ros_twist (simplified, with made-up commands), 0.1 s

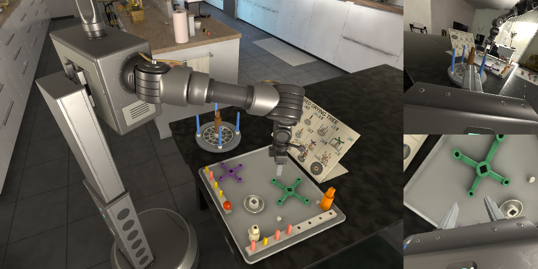R 480 -487 910, 3 -4 -100, -77 -64 0, 60. L 482 209 987, 30 -95 0, -95 -30 0, 0. Base. Camera -272 -827 1753, 52 57 -64, 71 -70 -5

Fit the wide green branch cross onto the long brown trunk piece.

right_twist: {linear: {x: 0.002, y: -0.197, z: -0.085}, angular: {x: 0.08, y: 0.08, z: 0.26}}
right_gripper: {position: 0.060}
left_twist: {linear: {x: 0.000, y: 0.000, z: 0.000}, angular: {x: 0.00, y: 0.00, z: 0.00}}
left_gripper: {position: 0.000}
cmd_vel: {linear: {x: 0.000, y: 0.000}, angular: {z: 0.00}}
